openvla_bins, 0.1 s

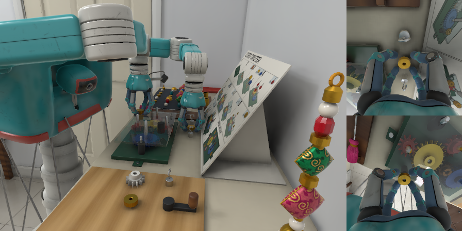R -113 -16 768, -3 94 35, -38 31 -87, 29, tips 0 -22 122, 22 0 123, 0 21 123, -21 0 123. L 62 37 780, -3 94 34, 78 -19 59, 39, tips 0 27 123, 26 0 123, 0 -26 123, -26 0 123. Base. Camera 314, 3 -94 -34

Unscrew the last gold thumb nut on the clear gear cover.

128 128 129 127 169 143 68 128 128 128 128 128 128 128 129 128 128 128 128 128 128 128 128 128 128 79 128 128 128 128 128 128 128 128 128 128 128 128 128 128 128
